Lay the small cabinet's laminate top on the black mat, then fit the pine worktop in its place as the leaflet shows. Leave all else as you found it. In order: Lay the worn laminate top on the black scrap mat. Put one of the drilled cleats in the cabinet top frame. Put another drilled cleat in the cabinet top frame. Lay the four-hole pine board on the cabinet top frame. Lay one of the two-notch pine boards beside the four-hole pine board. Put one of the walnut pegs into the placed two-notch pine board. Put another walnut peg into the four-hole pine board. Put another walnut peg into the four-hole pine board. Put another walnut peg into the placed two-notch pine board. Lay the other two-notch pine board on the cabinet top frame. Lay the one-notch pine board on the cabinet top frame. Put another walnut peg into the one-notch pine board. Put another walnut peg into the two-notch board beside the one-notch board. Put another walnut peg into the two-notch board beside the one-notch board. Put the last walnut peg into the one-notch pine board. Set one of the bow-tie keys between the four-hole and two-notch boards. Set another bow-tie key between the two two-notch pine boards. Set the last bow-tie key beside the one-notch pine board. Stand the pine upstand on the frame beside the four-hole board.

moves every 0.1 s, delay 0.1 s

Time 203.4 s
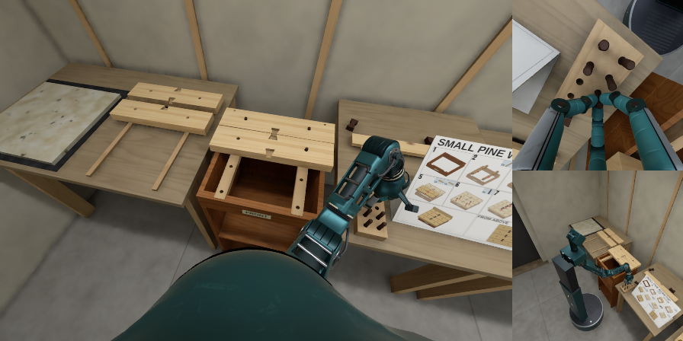C555 R592657330500600500401500517005t500492651i511506652m490506652e536627287

Rt500521486
hold
hold
R500489500
R500478500
R500471500
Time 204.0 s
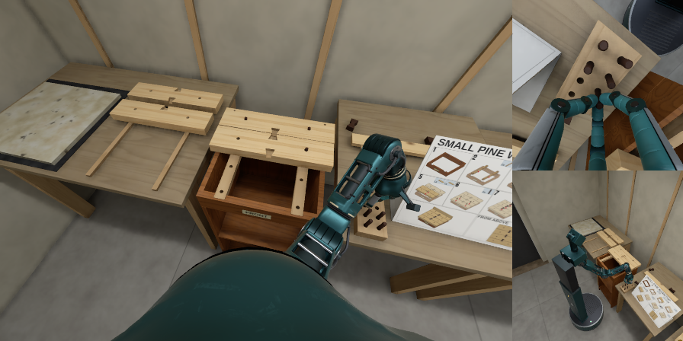C555 R592653330500600500401500517005t500492651i511506652m490506652e536627288

R499467501
R493461506499496500500
R485458513499491499500
R474466522499488498500
R465478530499487498500
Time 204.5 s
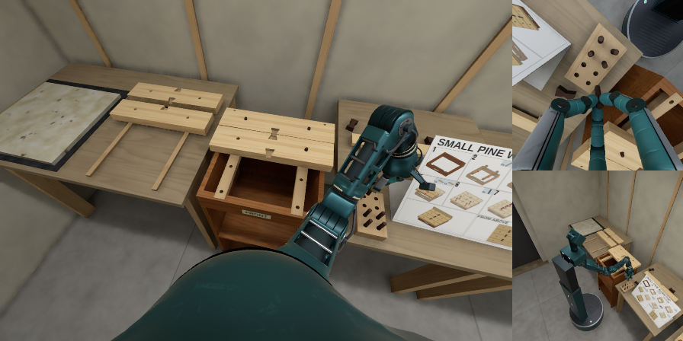C555 R587634334502600500400502508005t500492651i511506652m490506652e539620295

R460487534499487499500
R458491535500488499500
R457493534500489499500
R457494533500489500500
R457494532500489501500
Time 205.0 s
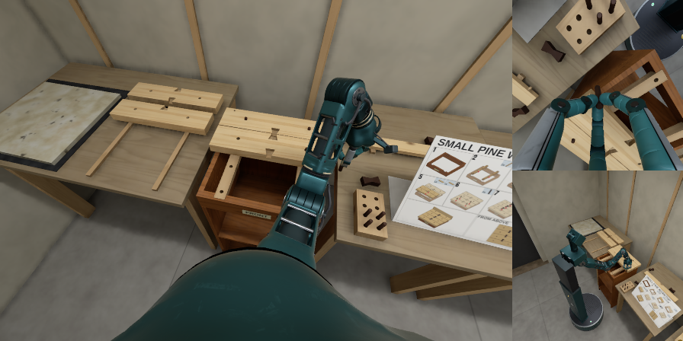C555 R565627353505600499401505485005t500492651i511506652m490506652e527616305

R456495531499490501500
R456495531499490501500i470483476m529485477
R456494531500490501500i470484476m529485477
R455494530501490502500t500520487m529485477
R454494529500490502500m529485477
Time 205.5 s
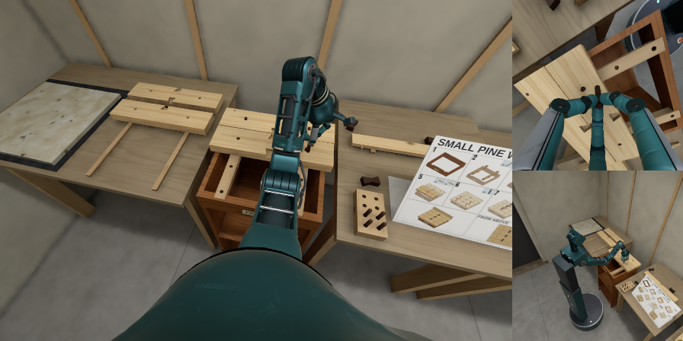C555 R541624370503600499406503466005t500492651i511506652m490506652e514610314

R455494529500491502500m529485477
R455494529501491501500m529485477
R457494528501491501500m529485477
R461495525501491501500i470484475m529485477
R471496518501494501500i470484475m529485477
